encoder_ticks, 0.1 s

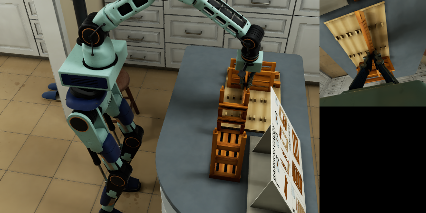R joints 0 50 -8 72 25 61 73, 641 16 141, 1 26 -97, -100 2 -1, 7. Torso joints 424. Base. Camera 577 -1245 1130, -17 72 -67, 98 20 -4
2054,2613,1952,2872,2328,2748,2874,7,424,0,0,2048

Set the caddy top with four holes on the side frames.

2050,2572,1944,2849,2317,2810,2897,0,424,0,0,2048
